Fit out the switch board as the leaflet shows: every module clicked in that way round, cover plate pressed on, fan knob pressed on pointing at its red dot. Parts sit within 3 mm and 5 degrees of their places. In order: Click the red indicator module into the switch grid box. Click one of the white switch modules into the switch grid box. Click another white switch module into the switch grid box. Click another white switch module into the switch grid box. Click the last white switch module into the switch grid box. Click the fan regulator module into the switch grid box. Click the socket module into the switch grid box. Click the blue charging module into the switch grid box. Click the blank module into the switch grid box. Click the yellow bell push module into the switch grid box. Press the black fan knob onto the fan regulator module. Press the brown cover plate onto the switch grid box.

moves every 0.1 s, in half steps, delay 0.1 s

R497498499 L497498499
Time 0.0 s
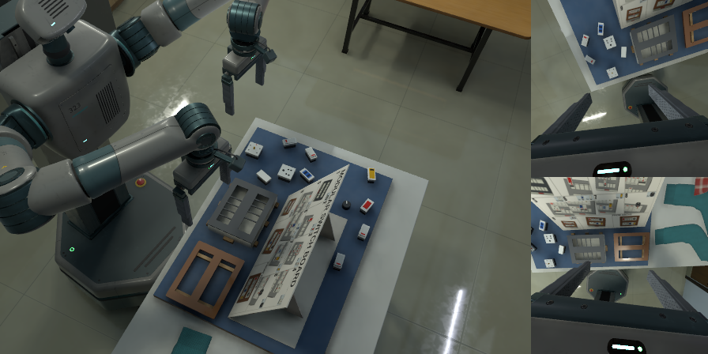C556 R475746400500600500442500418128e397692368 L495755489500600500443500418128e505703572

R497494499 L497494499
R496484500e504488500 L497484499e503486496
R496468500e504472500 L496468500e503470496
R496450500e503454501 L496450500e501454497
R496436500e504448503 L496436500e500446496
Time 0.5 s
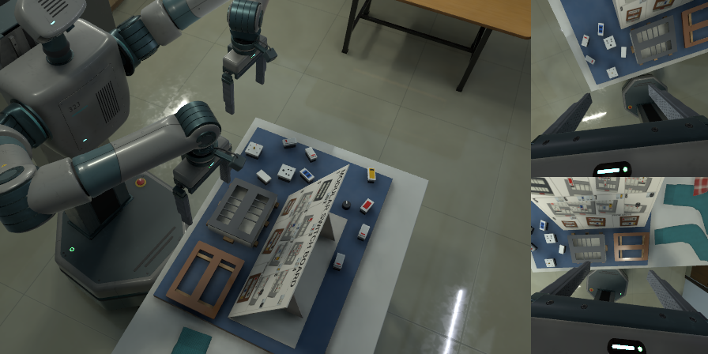C556 R475744400500600500443500418128e397691368 L495753489500600500443500418128e505701572

R497432499e505446504 L497432499e500444496
R497436499e505448502 L497436499e502444495
R497442499e504448500 L498442501e503446496
R498442501e504446500 L498440501e503444496
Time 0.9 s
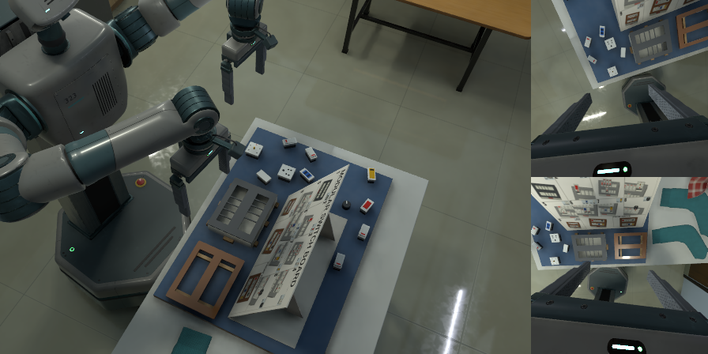C556 R475734400500600500443500418128e397682368 L495743489500600500443500418128e505692572

R497440499e503444501 L497438499e503442496
R497442499e503444501 L496440500e503442496
R496440500e503444501 L496440500e503442496
R496442500e504446500 L496442500e503444496
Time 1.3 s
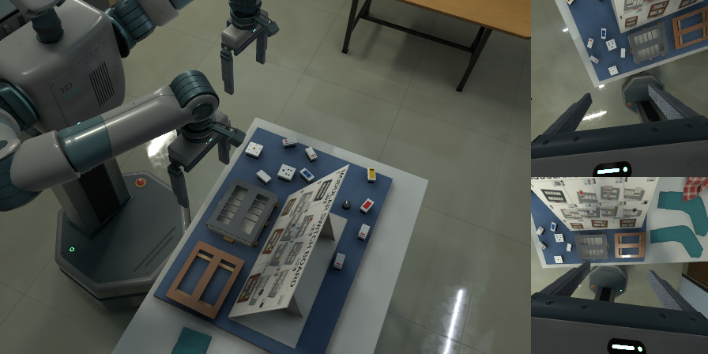C556 R475725400500600500443500418128e397672368 L495733489500600500443500418128e505683572

R496442500e504446500 L497442499e503444496
R497452499e505450497 L497452499e504448498
R497466499e505462497 L497466499e504460498
hold
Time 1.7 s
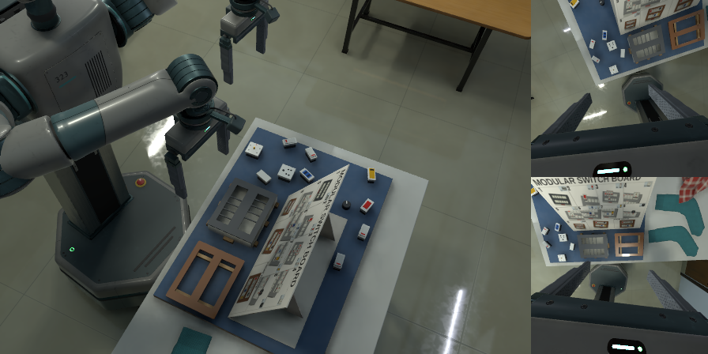C556 R475716400500600500443500418128e397663368 L495724489500600500443500418128e505673572

hold
hold
hold
B502498499
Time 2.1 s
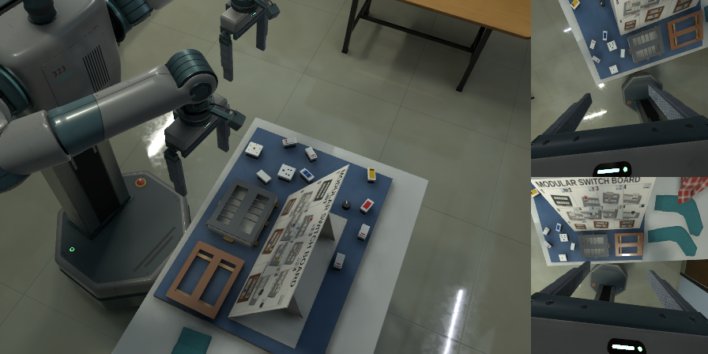C556 R475714400500600500442500418128e397660368 L495723489500600500443500418128e505670572

L496496500 B507492498
B515482495
B524472492
B531464489
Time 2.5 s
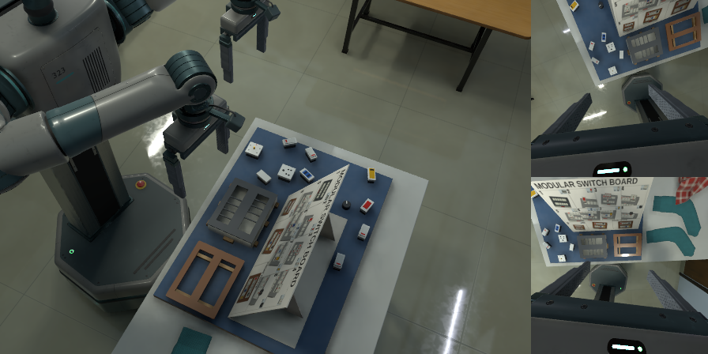C556 R475713397500600499442499418128e397660363 L495722486500600499442499418128e506670567

B537457488
B541452486
B543450486
B542451486
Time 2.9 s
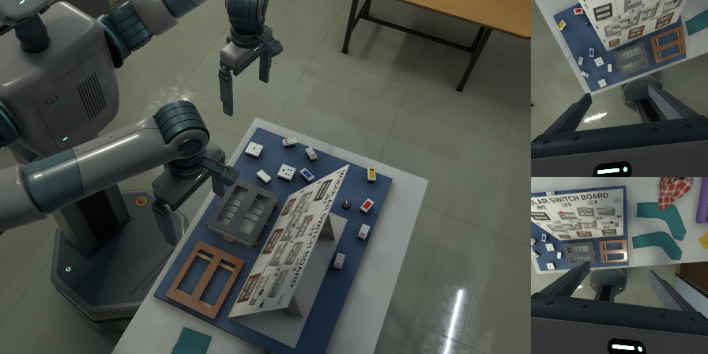C556 R473714368500600500439500421128e394660339 L497723456500600500439500421128e510670539

B540453486
R496496505 B536457487
B531464489
B524472492
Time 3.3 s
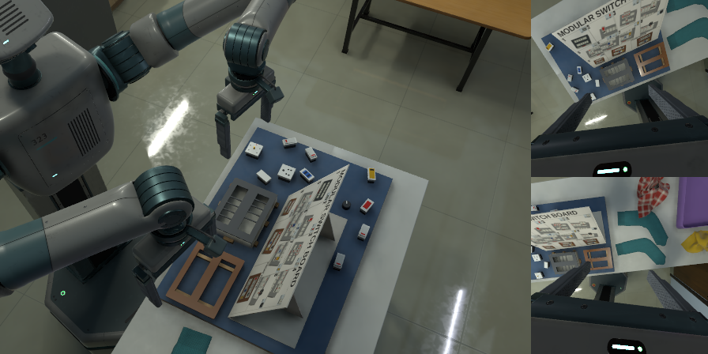C556 R470714338500600500436500423128e390660313 L497722426500600500436500423128e514670508

B516482494
B508492497
hold
hold
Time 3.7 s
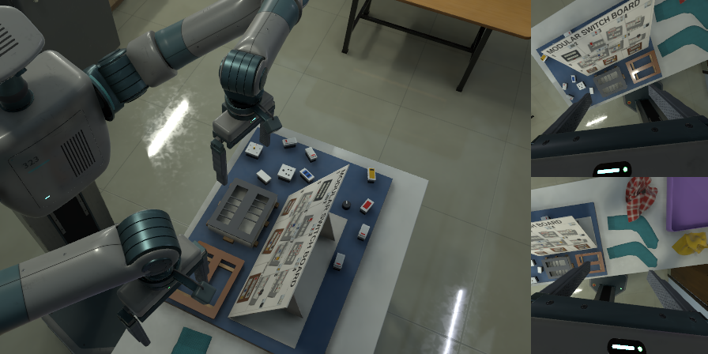C556 R468714324500600501435500424128e387660301 L496722411500600501435500424128e515670494

hold
hold
hold
hold
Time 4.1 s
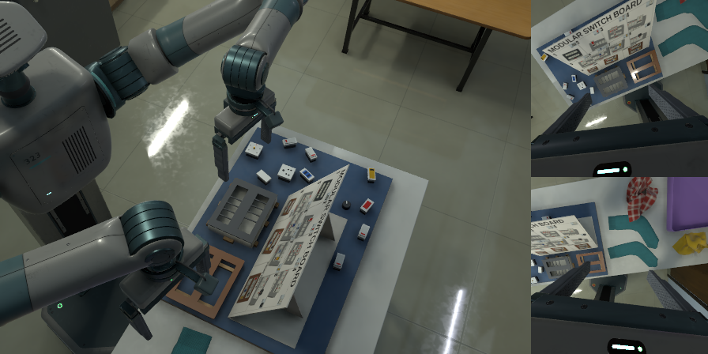C556 R468714327500600500435500424128e388660302 L497722413500600500435500424128e515670494

hold
hold
R497498502 L497498502 E501500
E517501
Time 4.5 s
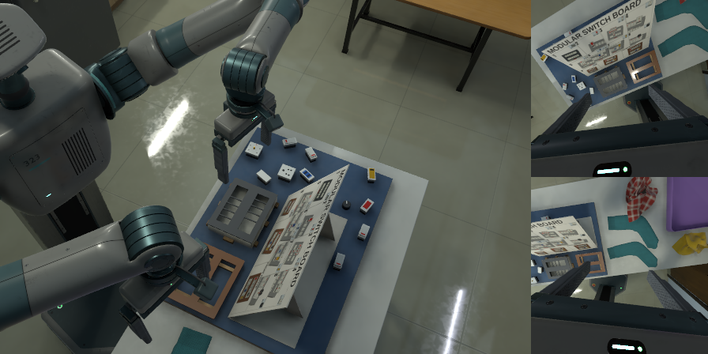C556 R468714326500600500435500424128e388660301 L497722413500600500435500424128e515670494

E545504
E579507
E605509
E613510
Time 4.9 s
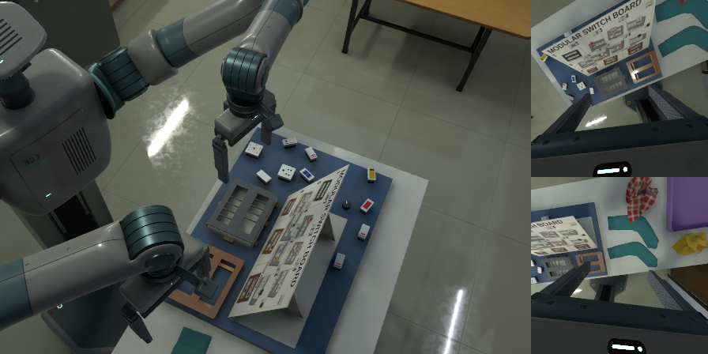C556 R468714326500600500435500424128e388660301 L497723412500600500435500424128e515670494

E600509
E568506
hold
hold
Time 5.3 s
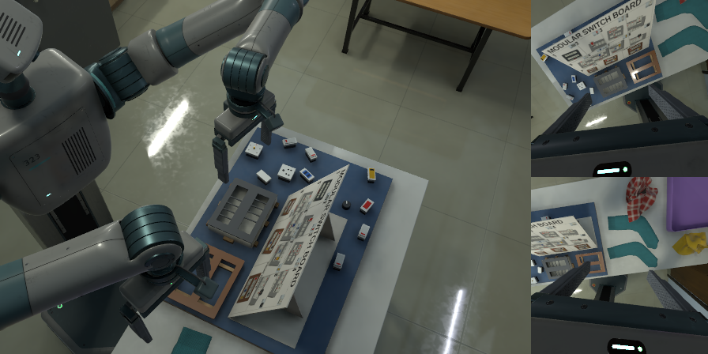C556 R468714326500600500435500424128e388660301 L497722413500600500435500424128e515670494

hold
hold
hold
hold
L512506506500500500460
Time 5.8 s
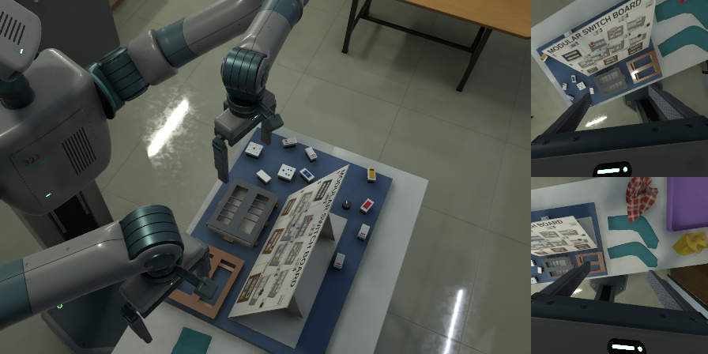C556 R468714326500600500435500424128e388660301 L497722413500600500435500424128e515670494

L530514515500498500460
L559528528500490500460
L583540536500480498471
L599548545500462498500e507550550
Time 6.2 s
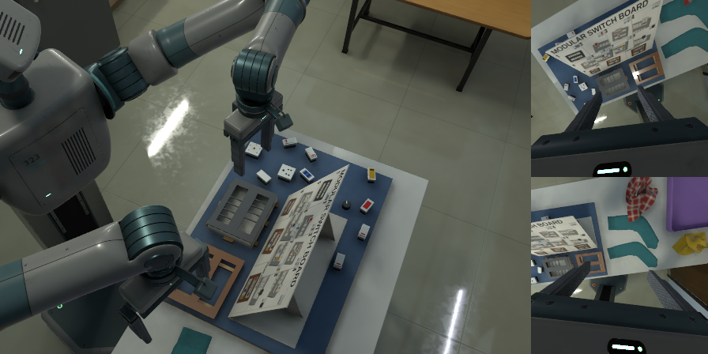C556 R468714326500600500435500424128e388660301 L503725415499600500437500422064e516673496

L607554547500448498500e503546550
L609552547500434498500e501542548
L609552547500426498500e501542540
L605550545500420498500e501538534
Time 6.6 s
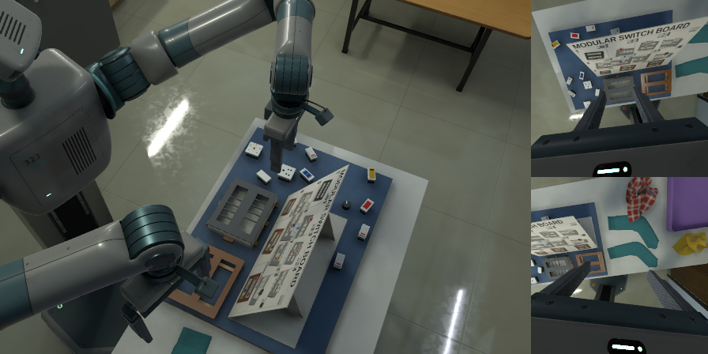C556 R468714326500600500435500424128e388660301 L520734423499600500462500408060e516681505

L605550545500418498500e501536526
L603546543500416498500e502528518
L601544541500414498500e502524514
L601540539500412498500
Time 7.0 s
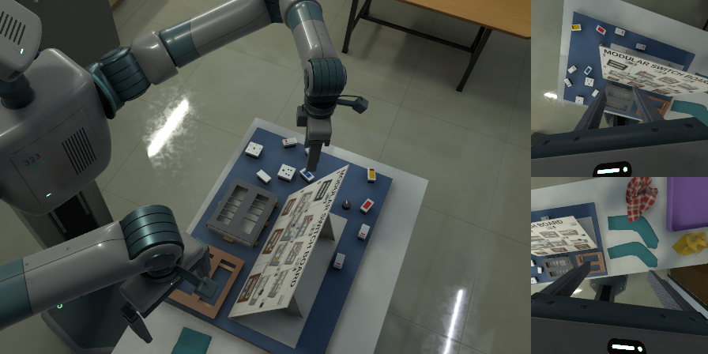C556 R468714326500600500435500424128e388660301 L538742430499600500507500400060e516687511

L601538537500410498500
L601534533500410498500
L603530531500410498500
L605526527502410498500e511504472
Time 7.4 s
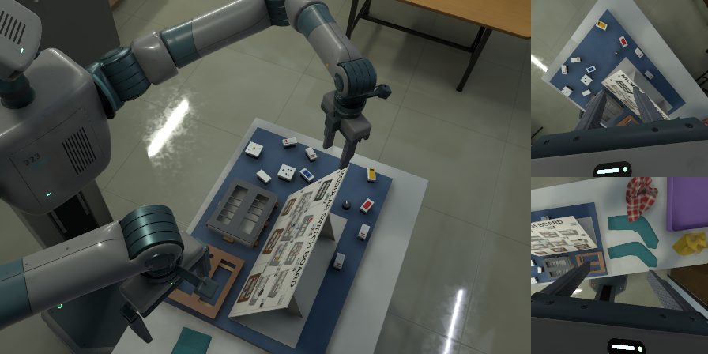C556 R468714326500600500435500424128e388660301 L554749436499600500554500416060e517691512

R496498500 L607520525502408498500e513498462
L610514519502408498500e515496450
L608512515500410496500e520500443
L604526511500410496500e522504435
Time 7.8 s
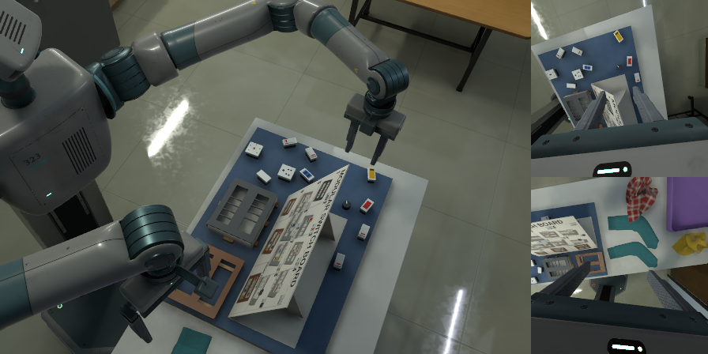C556 R468714326500600500435500424128e387660301 L572753440498600500588501453060e519691507

L596546509500410496500
L578570504500412496500
L556590504500412498500
L534606501500414498500
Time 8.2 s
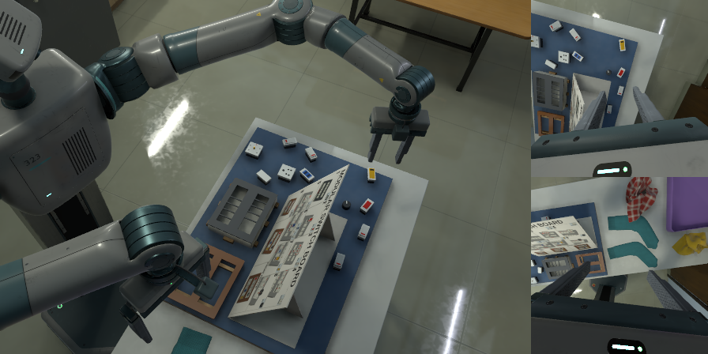C556 R468714326500600500435500424128e387660301 L587761442499600500600501501060e522693498

L516616500500416498500
L504622498500420496500
L498626500500422498500
L492630502500426498500e508546486
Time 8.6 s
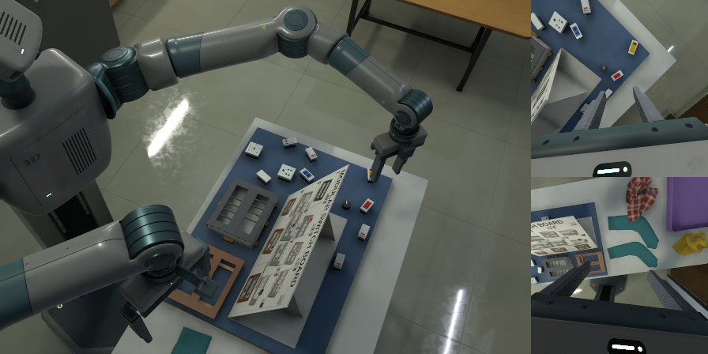C556 R468714326500600500435500424128e387660301 L591780442499600500589500547060e524700495

L488632504500432498500e508550486
L480630505500450498500e506548490
L476622509500468498500
L478600509
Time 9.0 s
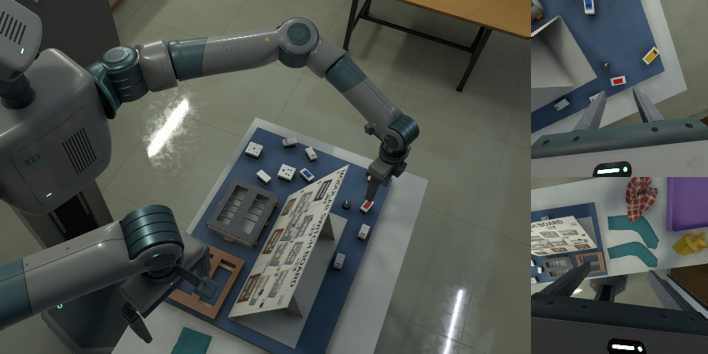C556 R468714326500600500435500424128e387660301 L589802442500600501567500574060e525708494

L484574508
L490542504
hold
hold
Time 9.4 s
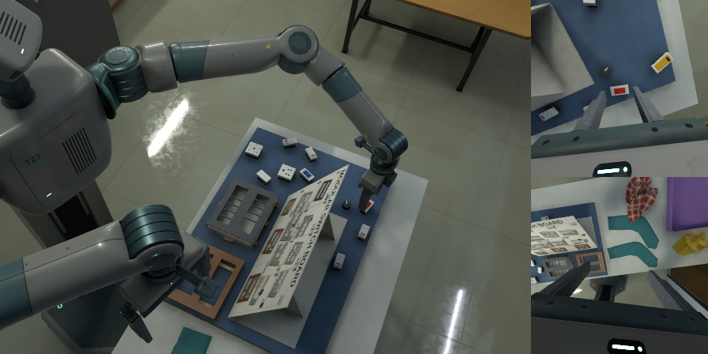C556 R468714326500600500435500424128e387660301 L587814444500600501564500577060e526714494

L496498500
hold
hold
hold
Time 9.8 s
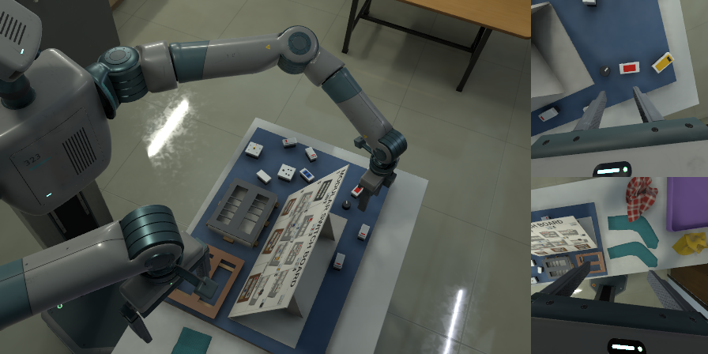C556 R468714326500600500435500424128e387660301 L587815444500600500564500577060e526714494

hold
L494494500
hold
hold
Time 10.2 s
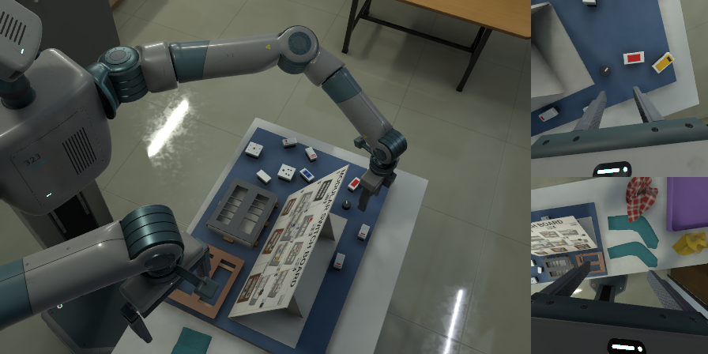C556 R468714326500600500435500424128e387660301 L587814444500600500564500577060e526714494

hold
hold
L504492512
L507488528
L503486552498502500500
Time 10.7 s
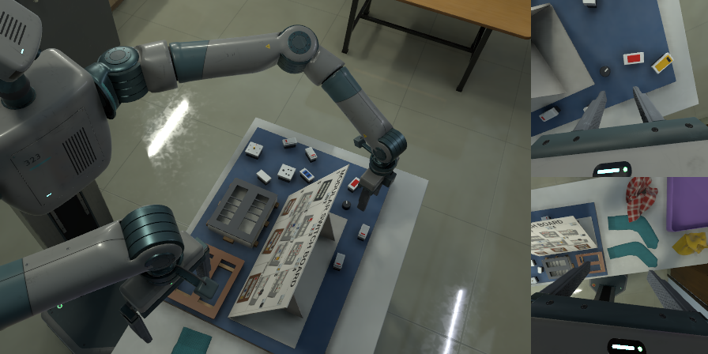C556 R468714326500600500435500424128e387660301 L587814444500600500564500577060e526714495

L488486572
L470490581500504500500
L454494581500504500500
L454504565
